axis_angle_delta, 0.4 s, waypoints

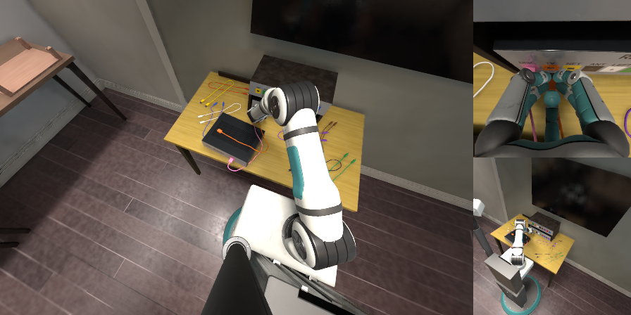R 711 330 819, 71 3 -71, -56 -58 -59, 18, tips 0 -16 147, 15 -5 147, 9 12 146, 12 -17 93, -13 -5 146. Base. Camera -1 212 1637, 39 16 -91, 37 -93 0

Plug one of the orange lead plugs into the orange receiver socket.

position: -1.0 -0.3 -0.9; rotation: -0.15 0.83 0.53 9.5; gripper: 1.9; thumb: 0.0 0.0 0.0; index: 0.0 0.0 0.0; middle: -0.1 -0.1 0.0; ring: 0.0 0.0 0.1; little: 0.0 0.0 0.0
